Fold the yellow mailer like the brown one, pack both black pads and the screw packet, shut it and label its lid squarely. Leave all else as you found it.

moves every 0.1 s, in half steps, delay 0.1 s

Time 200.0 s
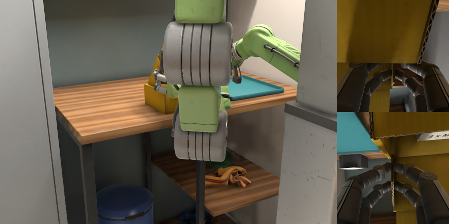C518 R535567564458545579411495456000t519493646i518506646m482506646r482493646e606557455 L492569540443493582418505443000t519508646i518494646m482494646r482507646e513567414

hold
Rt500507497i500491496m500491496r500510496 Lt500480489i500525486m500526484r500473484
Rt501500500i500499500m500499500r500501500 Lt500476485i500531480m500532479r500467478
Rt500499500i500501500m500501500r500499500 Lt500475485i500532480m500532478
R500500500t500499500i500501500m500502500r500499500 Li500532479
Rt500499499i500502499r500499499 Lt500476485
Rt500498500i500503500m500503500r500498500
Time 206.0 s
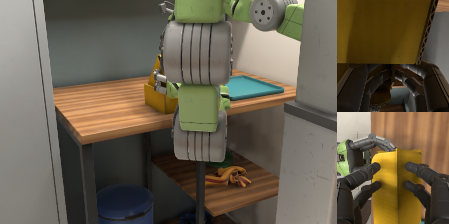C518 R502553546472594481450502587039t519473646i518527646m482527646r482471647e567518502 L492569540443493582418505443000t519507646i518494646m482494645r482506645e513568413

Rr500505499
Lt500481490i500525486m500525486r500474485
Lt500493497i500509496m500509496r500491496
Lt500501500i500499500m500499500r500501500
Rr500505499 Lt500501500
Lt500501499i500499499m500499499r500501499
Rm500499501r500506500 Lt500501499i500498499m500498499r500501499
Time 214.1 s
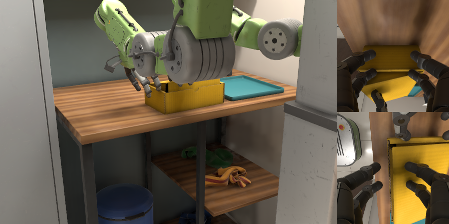C518 R508571535492599507451490586038t519473646i518527646m482531647r482473647e570535486 L481577540537590524451497587056t519536646i518464647m482463647r482536646e492537458

R504532496m500493499 Lm500503501
R503526497m500494499
R501518499m500495499
Rm500496499
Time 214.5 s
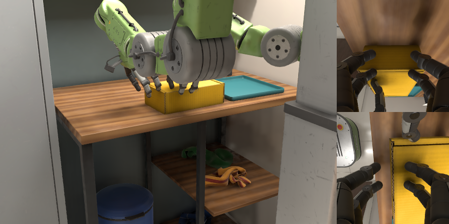C518 R508576535492599507451490586038t519473646i518527646m482526646r482473647e571538485 L482577540537590524451497587056t519536646i518464647m482464647r482536646e493537458

hold
hold
R504484510503500503500t500504500i500496500m500496501r500504500 L503496500500498506500t500497500i500504500m500505500r500496500
R510466524508500506500t500505500i500495500r500505500 L504474499500498508500t500491500i500509500m500510500r500491500
R521462550518500510500t500505500i500495500m500497501r500505500 L506448500503500511500t500489500i500512500m500513499r500488500
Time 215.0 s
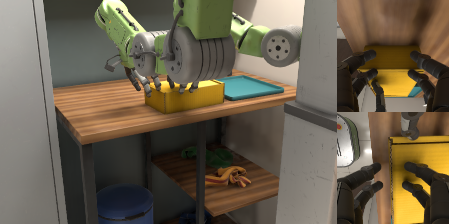C518 R509573537490599510451487586032t519476646i518524646m482522646r482476647e571537485 L482575540535591523451497587048t519532646i518468647m482468647r482532646e493536458

R530472571530498513500i500496499m500497499r500504499 L506432497501500513500t500495500i500504500m500502500r500496500
R537482587538498516500t500507498i500489497m500489497r500511497 L507434499501500513500t500494498i500511497m500511497r500489497
R539490597541498519500t500501500i500499500m500500501r500501500 L508448500500500511500t500499500i500502500m500502500r500498500
R537496601542498517500t500499501m500503501r500498501 L504472499t500498500i500504499m500505499r500496499
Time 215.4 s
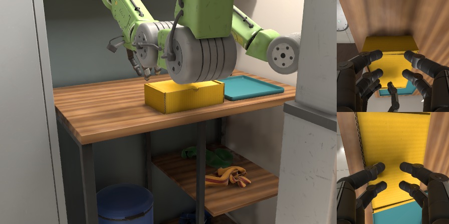C518 R516569556479592534453460579019t519482645i518517645m482516645r482484645e577545486 L482562540527593524451491587030t519524645i518478645m482478645r482522645e495530458

R537498601542500517500 L501490499500500503500t500488497i500516495m500516495r500484495
R537496601542500517500i500502501 L500498500t500498501i500501501m500500501r500499501
R539494599544498516500 Lt500495499i500508498m500508498r500492498
R539496599544498516500 Lt500505502i500492503m500492503r500508503
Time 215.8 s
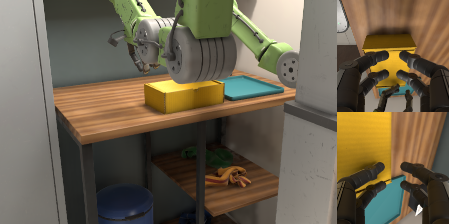C518 R523568579469575559458434562026t519479647i518521647m482521647r482480647e584553485 L482561540525594524451491587018t519519645i518484645m482484645r482516644e495530458

R539496602544500516500 Lr500506502
R541498599541500516500
R547500594534500514500
R560506587520502512500
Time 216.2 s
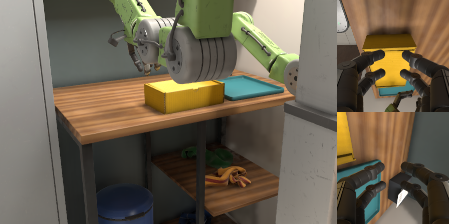C518 R532567601462552576466415541026t519479647i518521647m482521647r482480647e589558487 L482561540526594524451491587028t519522646i518478647m482479647r482521646e495530458

R569512581507502510500
R577514579501502510500
R580516579499504507500
R580518576497504506500
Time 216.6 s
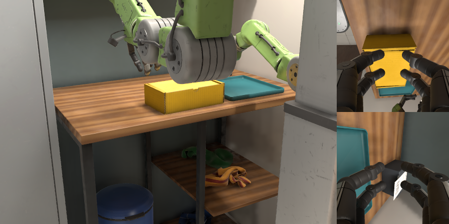C518 R549571619460548578472413540026t519479647i518521647m482521647r482480647e593556497 L482561540526594524451491587028t519522646i518478647m482478647r482522646e495530458

R576514571496504507500
R566512561497502506500
R552508547499502504500
R529504524
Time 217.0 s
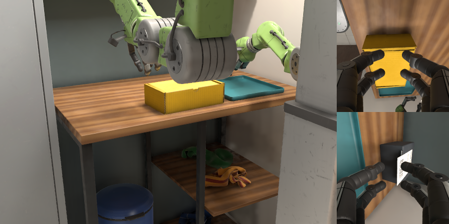C518 R563574633459548577477412542026t519479647i518521647m482521647r482480647e597552508 L483561540525594524451491587028t519522646i518478647m482478647r482522646e495530458

R508500506
R500498497
hold
hold
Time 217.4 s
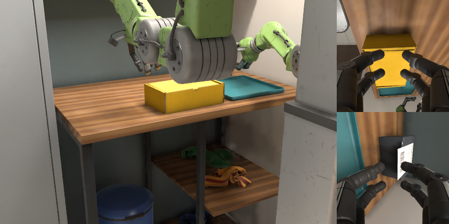C518 R564574634459548577477412543026t519479647i518521647m482521647r482480647e597551508 L483561540526594524451491587028t519522646i518478647m482478647r482522646e495530458

hold
R499498499
R497498497
R497498497
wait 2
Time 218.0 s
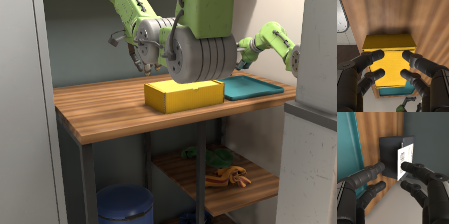C518 R564574634459548577477412543026t519479647i518521647m482521647r482480647e597551509 L483561540525594524451491587028t519522646i518478647m482478647r482522646e495530458

R490506518508500506500t500506500i500495500m500495500r500505500
R480514537517500511500
R478514541518500510500i500495500m500495500
R480508537513500507500t500505498i500494498m500494498r500506498
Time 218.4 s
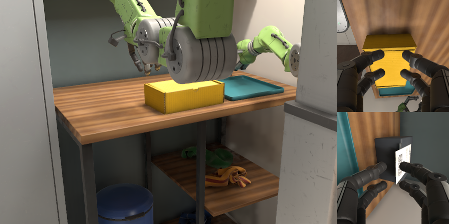C518 R561576639457540581482409536017t519485647i518517647m482517647r482483647e596551512 L483561540525594524451491587028t519522646i518478647m482478647r482522646e495530458

R484502530507500504500t500500499i500498500m500498500r500501500
R487498521504502501500t500499500
R493498510i500501501m500501501
hold
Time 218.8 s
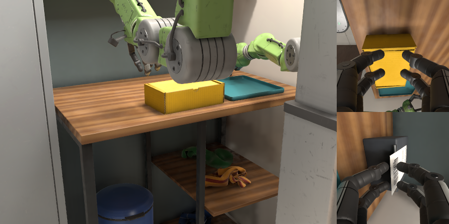C518 R558577646456535583484406531013t519485646i518515647m482515646r482485646e595548517 L483561540525594524451491587028t519522646i518478647m482478647r482522646e495530458

hold
R499496499
hold
hold
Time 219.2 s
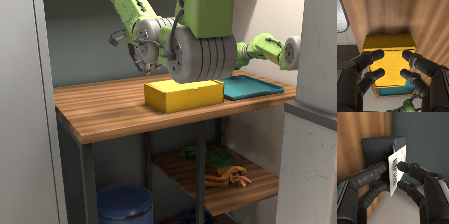C518 R558577646457535583484406531014t519485646i518515647m482515647r482485647e595548517 L483561540525594524451491587028t519522646i518478647m482478647r482522646e495530458

Rt500502500i500497500m500497500r500503500
Rt500505500i500495500m500495500r500505500
Ri500494500m500495500r500505500
Rt500505500i500494500m500495500r500505500
Rt500505500i500494500m500495500r500505500
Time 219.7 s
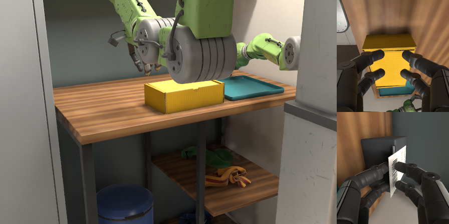C518 R558577646457535583484406531003t519490646i518509647m482510647r482490647e595548517 L483561540525594524451491587028t519522646i518478647m482478647r482522646e495530458

Rt500505500i500495500m500495500r500505500
R501496496t500501500i500497499m500498499r500502499
R503490492t500504497i500491495m500492496r500507496
R506484486t500508495i500485492m500486493r500513493
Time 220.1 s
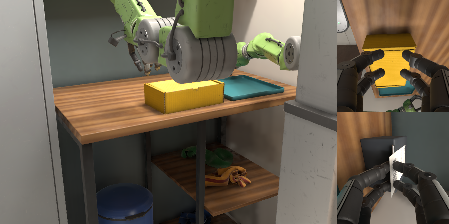C518 R558576646457535583484406531000t519493647i518506647m482507646r482492647e595548517 L482561540526594524451491587028t519522646i518478647m482478647r482522646e495530458

R513476476t500511494i500484491m500485492r500517491
R516464470t500510495r500515492
R516456468i500485493
R516454468501498501500i500486493r500514493
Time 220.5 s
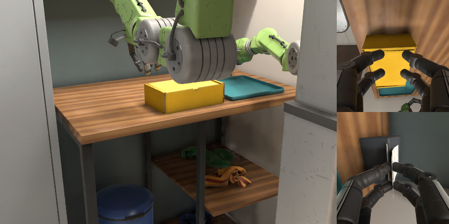C518 R561569640457535583484406531000t519494646i518505646m482506646r482494645e596551511 L483561540525594524451491587028t519522646i518478647m482478647r482522646e495530458

R517450461500494500500
R513446451497490497500
R498456441496476496500
R485472433494464494500
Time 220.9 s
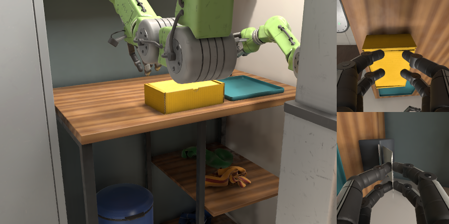C518 R563559630450537578480407531000t519494646i518505646m482506646r482494645e599552505 L483561540526594524451491587028t519522646i518478647m482478647r482522646e495530458

R477486433493456493500
R470494435493450493500
R465496433493446493500
R464496429494446494500
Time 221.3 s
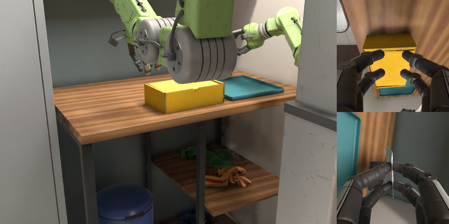C518 R556558615429544555465410526000t519494646i518505646m482506646r482494645e601551506 L483561540526594524451491587028t519522646i518478647m482478647r482522646e495530458

R465496428496446496500
R465496430496444499500
R465496433497446500500
R465496433497446503500
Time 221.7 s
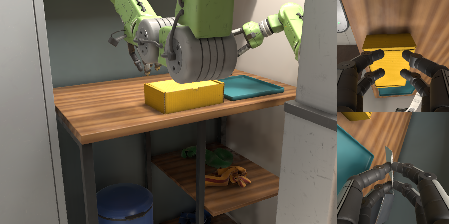C518 R547558598413546519455411510000t519494646i518505646m482506646r482494645e602547510 L483561540525594524451491587028t519522646i518478647m482478647r482522646e495530458

R464496432497446506500
R462498430499446507500
R461498429499446507500
R461498429497446508500
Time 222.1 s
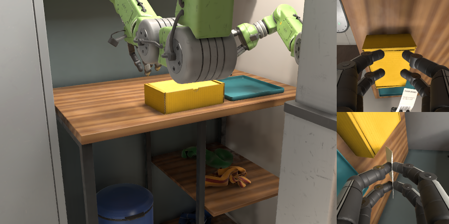C518 R540557584411543488457410496000t519494646i518505646m482506646r482494645e599543515 L483561540525594524451491587028t519522646i518478647m482478647r482522646e495530458

R461498432497448511500
R457500433498454513500
R447506434497464511500
R437510439497474508500
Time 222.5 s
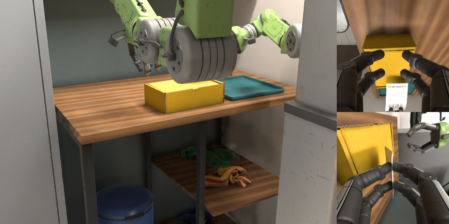C518 R530558569416535458468406485000t519494646i518505646m482506646r482494645e594539518 L483561540525594524451491587028t519522646i518478647m482478647r482522646e495530458

R438512448
R445512461500496500500
R469508477
hold
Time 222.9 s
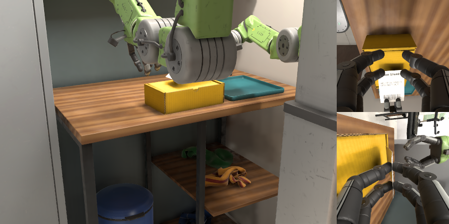C518 R519561561419534453470406483000t519494646i518505646m482506646r482494645e589542515 L482561540526594524451491587028t519522646i518478647m482478647r482522646e495530458

hold
Re499508507
hold
R499498499
